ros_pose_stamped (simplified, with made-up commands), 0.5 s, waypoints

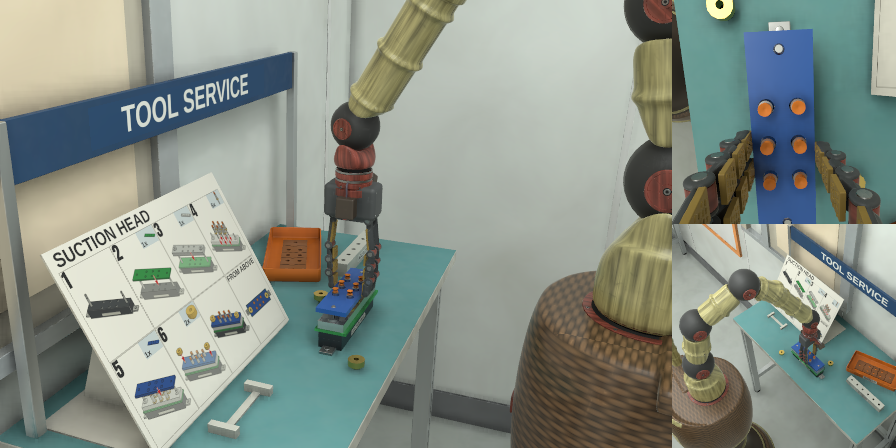R 524 -70 87, -1 0 -100, 99 11 -1, 53. Base. Camera 45 985 605, 41 -85 -34, -90 -44 3
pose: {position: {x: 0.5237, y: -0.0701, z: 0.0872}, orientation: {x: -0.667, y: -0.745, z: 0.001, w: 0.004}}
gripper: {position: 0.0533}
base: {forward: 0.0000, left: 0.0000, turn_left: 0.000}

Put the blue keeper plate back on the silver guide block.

pose: {position: {x: 0.5236, y: -0.0699, z: 0.0820}, orientation: {x: -0.668, y: -0.744, z: 0.001, w: 0.004}}
gripper: {position: 0.0441}
base: {forward: 0.0000, left: -0.0001, turn_left: 0.000}
